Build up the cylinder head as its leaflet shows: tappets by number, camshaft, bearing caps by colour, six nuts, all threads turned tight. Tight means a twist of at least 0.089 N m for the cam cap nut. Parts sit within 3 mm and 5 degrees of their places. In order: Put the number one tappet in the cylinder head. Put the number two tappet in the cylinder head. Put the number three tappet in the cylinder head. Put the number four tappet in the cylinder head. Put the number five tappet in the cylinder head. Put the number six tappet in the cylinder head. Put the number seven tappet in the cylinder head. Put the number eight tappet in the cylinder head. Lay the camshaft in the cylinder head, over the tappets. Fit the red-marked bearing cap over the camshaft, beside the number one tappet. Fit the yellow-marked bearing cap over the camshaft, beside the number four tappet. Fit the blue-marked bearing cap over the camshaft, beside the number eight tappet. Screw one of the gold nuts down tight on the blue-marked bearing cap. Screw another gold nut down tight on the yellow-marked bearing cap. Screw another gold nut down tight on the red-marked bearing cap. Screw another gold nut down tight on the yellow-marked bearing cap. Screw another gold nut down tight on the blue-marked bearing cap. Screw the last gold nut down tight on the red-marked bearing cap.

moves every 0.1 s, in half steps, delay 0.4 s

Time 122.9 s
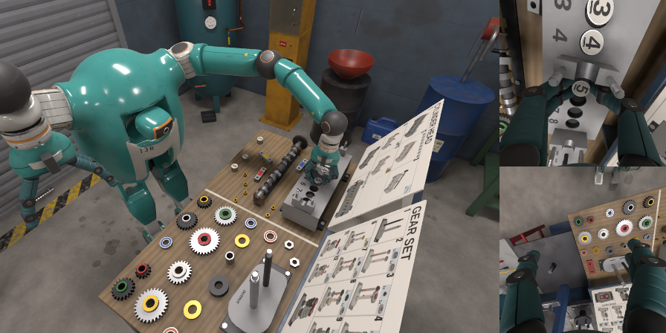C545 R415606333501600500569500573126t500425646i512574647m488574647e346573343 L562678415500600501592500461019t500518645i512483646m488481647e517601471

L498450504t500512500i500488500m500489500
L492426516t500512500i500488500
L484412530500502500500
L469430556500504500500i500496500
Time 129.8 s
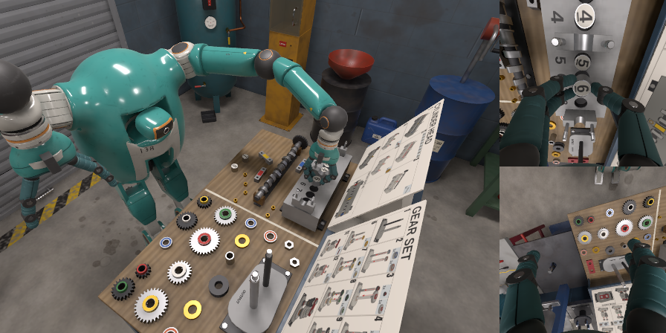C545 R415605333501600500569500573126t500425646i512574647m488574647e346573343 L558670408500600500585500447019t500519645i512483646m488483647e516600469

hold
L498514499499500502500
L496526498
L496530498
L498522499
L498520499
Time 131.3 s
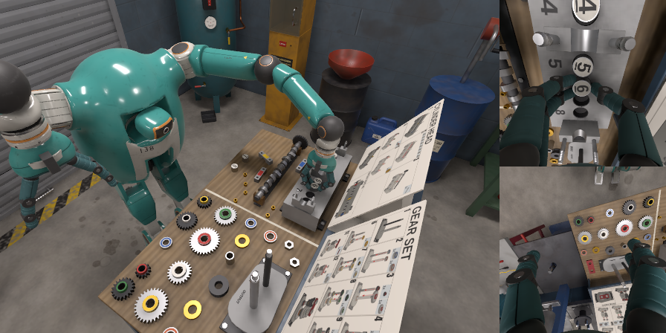C545 R415606333501600500569500573126t500425646i512574647m488574647e346573343 L558678408499600500585500447019t500519645i512483646m488483647e516604468

L499494502t500503500i500497500m500497500
L498476504t500504500i500496500m500496500
L492458507t500512500i500488500m500487500
L471464529i500488500
L452480551
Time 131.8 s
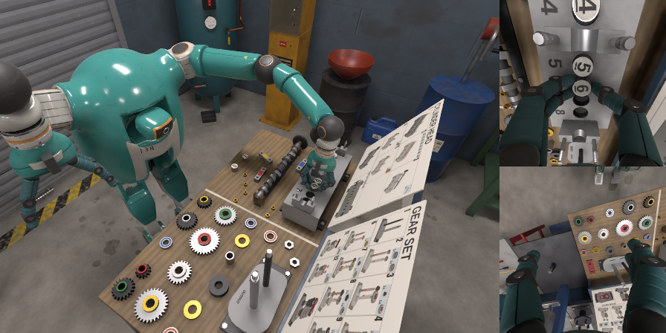C545 R415606333501600500569500573126t500425646i512574647m488574647e346573343 L558678408499600500585500447023t500521645i512481646m488481647e516604468

L437502570
L424520577
L418530581502500501500
L417530583e500478581
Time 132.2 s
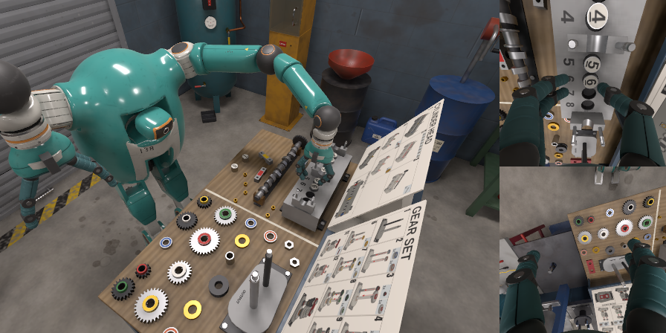C545 R415606333501600500569499573126t500425646i512574647m488574647e346573343 L553671412500600500585500447045t500532645i512470647m488470647e518598474

L416530585502500501500
L417530583
R500500500 L417532583500500500500
L417532583
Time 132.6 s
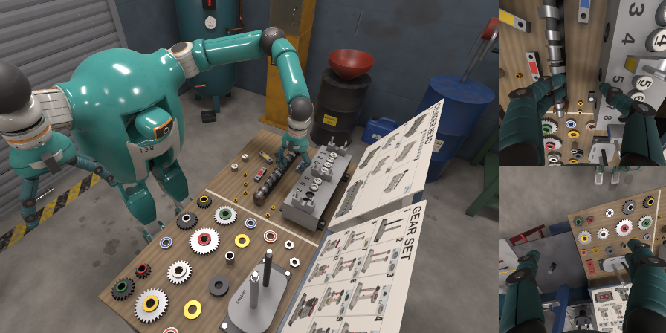C545 R415606333501600500569499573126t500425646i512574647m488574647e346573343 L537675429500600500585500447049t500533645i512467646m488467647e520592495

L420532582
L423530579502500501500e487502551
L433526568
L447520552
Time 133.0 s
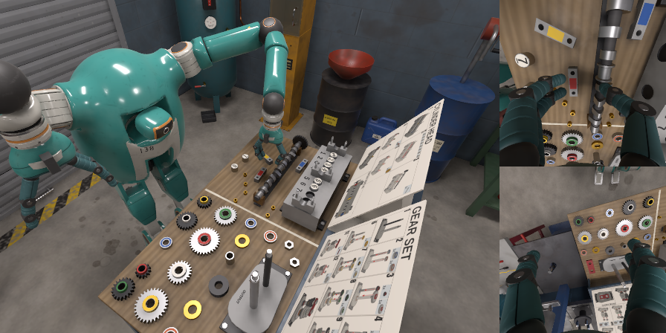C545 R415606333501600500569499573126t500425646i512574647m488574647e346573343 L518682447500600499585499448049t500533645i512467646m488467647e519589512

L468512531
L488504512
hold
hold
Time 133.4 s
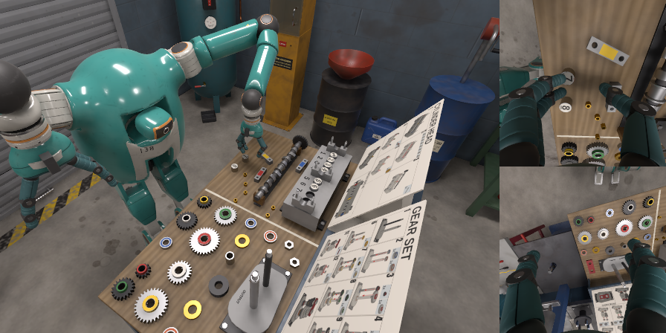C545 R415605333501600500569499573126t500425646i512574647m488574647e346573343 L502688463500600499585500448049t500533645i512467646m488467647e516590524

hold
L496510498t500499500i500502500m500502500
L493520497t500495500i500505500m500506500
L493528497501500498500
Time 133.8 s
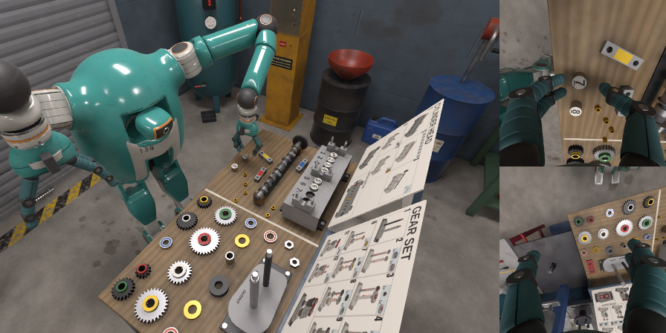C545 R415605333501600500569499573126t500425646i512574647m488574647e346573343 L499688465500600500585500448049t500533645i512467646m488467647e515591527

L495530497t500495500i500505500m500506499
L498524499t500495500i500505500m500506500
L500516500t500495500i500505500m500505500
Lt500495500i500505500m500505500
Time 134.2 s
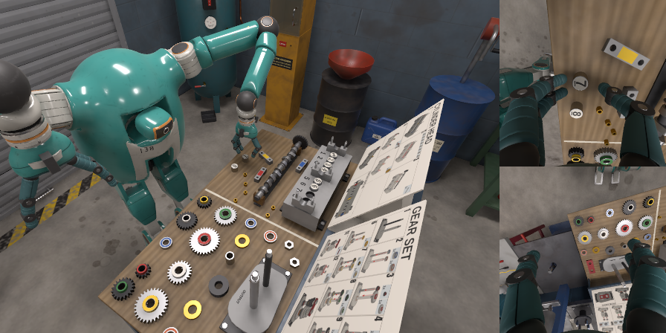C545 R415605333501600500569500573126t500425646i512574647m488574647e346573343 L498691465500600500585500448044t500531645i512470647m488471647e516592526

Lt500496500i500505500m500505500
L500500500t500496500i500505500m500505500
Lt500496500i500505500m500505500
Lt500496500i500505500m500505500
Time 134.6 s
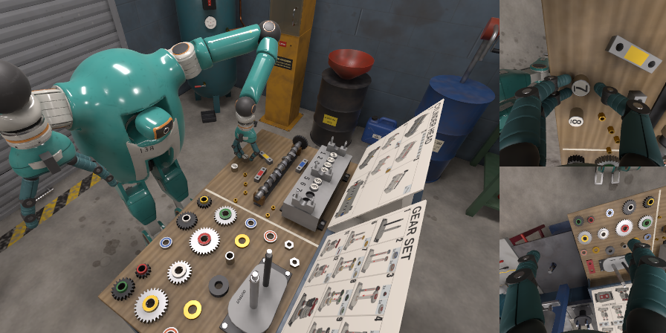C545 R415605333501600500569500573126t500425646i512574647m488574647e346573343 L497696465500600500585500448031t500525645i512476646m488477647e518595522

Lt500501500i500505500m500501500
Lt500499500i500501500m500502499
Lt500494498i500502499m500505498
Lt500490497i500504498m500507498
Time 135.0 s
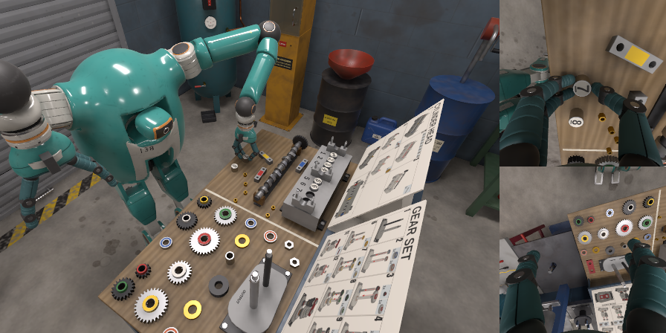C545 R415605333501600500569500573126t500425646i512574647m488574647e346573343 L497696465500600500585500448022t500521645i512481647m488481647e518595522

L500498500i500505498
L502480496m500507498
L510462489
L529456465i500506498m500508497e497474488
L549458441t500492497
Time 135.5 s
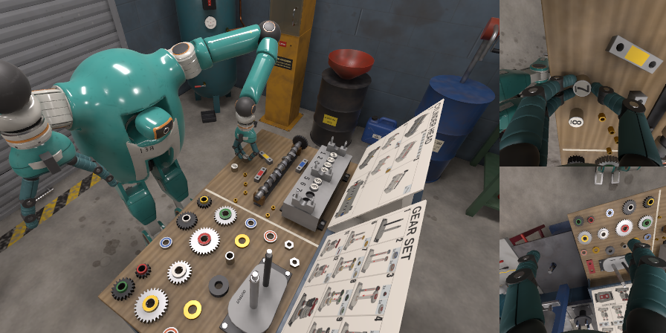C545 R415605333501600500569500573126t500425646i512574647m488574647e346573343 L497696465500600500585500448020t500520645i512483646m488482647e518595522

L562462423
L568468417t500491497
L570468416500502500500
L572466417e506492435
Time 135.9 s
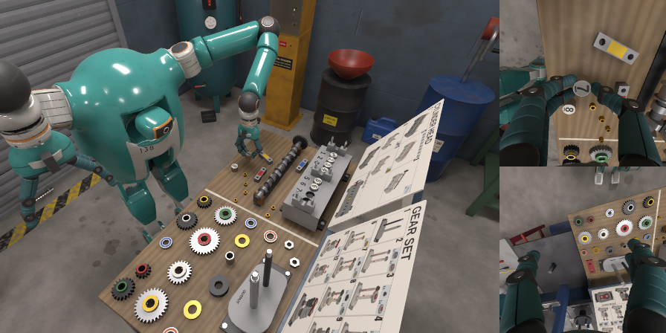C545 R415605333501600500569500573126t500425646i512574647m488574647e346573344 L502688459501600500585499448020t500520645i512483646m488482647e517591522

L572466417e504494429
L571468414500500500500t500490497i500507498e503502428
L571468414m500509498e500508425
L572468417m500509497e496512423
